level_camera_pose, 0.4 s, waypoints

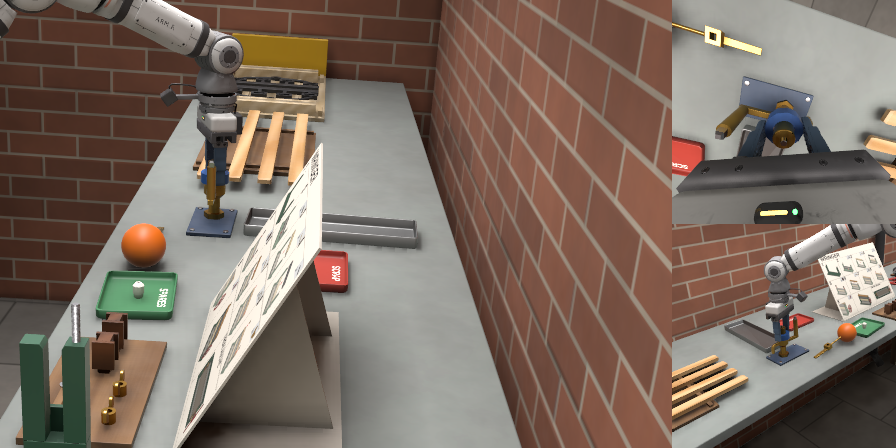R -186 546 1778, 0 100 0, -35 0 94, 49. Camera 636, 2 33 94, 100 -7 0
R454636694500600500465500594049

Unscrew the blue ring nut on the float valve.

R454636695501600500460501592039
